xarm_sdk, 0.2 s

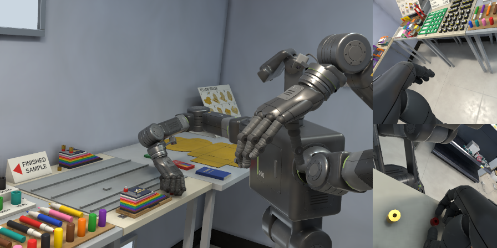R 307 -276 -3, -1 0 -100, -53 85 0, 12, tips 17 28 107, 17 66 108, 6 43 74, -10 40 66, -22 39 59. L 381 494 354, 0 0 -100, -100 0 0, 96, tips 15 12 123, 21 -106 124, 4 -106 125, -13 -107 122, -28 -104 102. Base. Camera 788 1195 556, -32 -93 -19, -95 31 10
right.set_servo_cartesian([306.7, -275.8, -2.9, 179.8, -0.3, -147.9])
right.set_gripper_position(107)
right.move_thumb(17.1, 27.8, 106.7)
right.move_index(17.4, 66.4, 108.0)
right.move_middle(6.4, 43.4, 74.1)
right.move_ring(-10.1, 40.3, 65.7)
right.move_little(-21.7, 39.4, 59.3)
left.set_servo_cartesian([380.8, 493.7, 354.4, 180.0, -0.1, -90.0])
left.set_gripper_position(850)
left.move_thumb(15.0, 12.0, 123.1)
left.move_index(21.1, -105.6, 124.2)
left.move_middle(4.0, -106.2, 125.3)
left.move_ring(-12.6, -106.9, 121.5)
left.move_little(-28.2, -104.4, 102.2)
base.move(0.0, 0.0, 0.0)

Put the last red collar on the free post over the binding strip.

right.set_servo_cartesian([306.7, -275.2, -5.2, 179.8, -0.3, -147.9])
right.move_thumb(17.1, 27.6, 106.7)
right.move_index(17.4, 66.4, 107.9)
right.move_middle(6.4, 43.4, 73.4)
right.move_ring(-10.2, 40.9, 64.9)
right.move_little(-21.5, 39.4, 59.4)
left.set_servo_cartesian([380.4, 493.8, 354.5, 180.0, -0.1, -90.0])
